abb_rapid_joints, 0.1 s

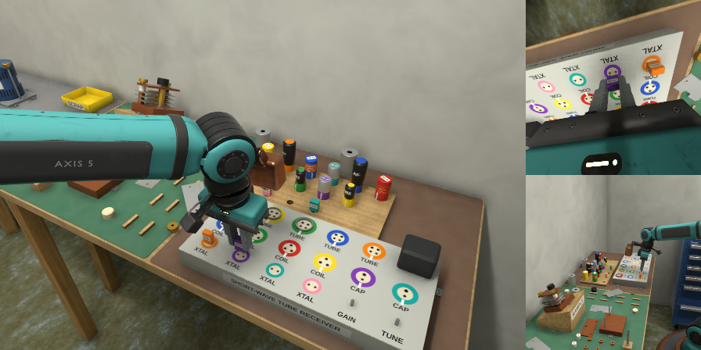R joints 17 -16 123 5 67 -35, 492 -112 86, 13 4 -99, -29 96 0, 20. Camera 187 -498 598, 55 58 -59, 72 -69 -1
MoveAbsJ [16.7,-16.0,122.8,4.7,66.6,-35.4], vmax, fine, tool0;
g_MoveTo 19.6;

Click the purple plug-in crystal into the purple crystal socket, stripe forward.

MoveAbsJ [16.8,-15.8,123.9,4.8,65.3,-35.6], vmax, fine, tool0;
g_MoveTo 0.0;
